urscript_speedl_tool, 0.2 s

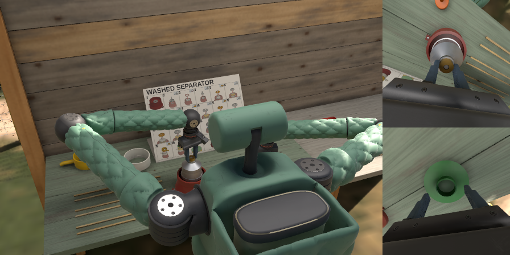R 341 1126 1400, -1 100 1, 100 1 2, 84. L -19 1015 1329, 0 100 0, -83 0 -55, 33. Base. Camera 1199, -1 54 84, 100 2 0

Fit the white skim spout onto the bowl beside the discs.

speedl(in_tool([0.000, 0.000, 0.000, 0.00, 0.00, 0.00]), a=5) # right
rq_move(61) # right
speedl(in_tool([0.001, -0.004, 0.000, -0.03, -0.01, 0.58]), a=5) # left
rq_move(199) # left
set_base([0.000, 0.000, 0.00])
